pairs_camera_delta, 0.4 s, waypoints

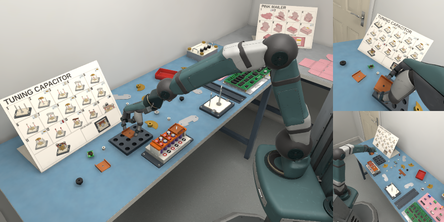R -140 73 1003, -21 90 38, -81 -38 45, 26, tips 15 18 125, 15 72 125, 6 44 66. Base. Camera 797, 3 -80 -60

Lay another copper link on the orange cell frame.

position x=+115 y=-22 z=+37 rotation rx=+2.0 ry=+5.4 rz=+1.3 grip=-15 thumb thumb_x=+0 thumb_y=+6 thumb_z=-1 index index_x=+1 index_y=-6 index_z=-1 middle middle_x=+0 middle_y=+0 middle_z=+0 | base forward=+0 left=+0 turn_left=+0.0
